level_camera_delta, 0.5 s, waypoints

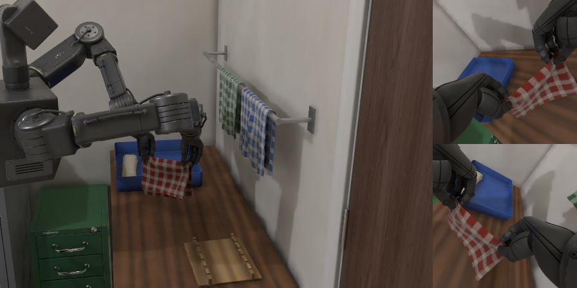R -90 610 1552, -17 98 -12, 19 15 97, 2, tips 13 34 103, 17 49 105, 4 50 104, -11 46 102, -23 47 92. L -212 609 1591, 7 98 -19, -42 -14 -90, 3, tips 14 -35 102, 17 -49 104, 3 -51 104, -10 -47 102, -23 -49 91. Base. Camera 781, 1 33 94, 100 -2 0

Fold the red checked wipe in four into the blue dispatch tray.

R475493515500522501498t500506498i500495498m500498499r500500500l500500500 L491493531499522501497t500497499i500503499m500501500r499500500l500499500
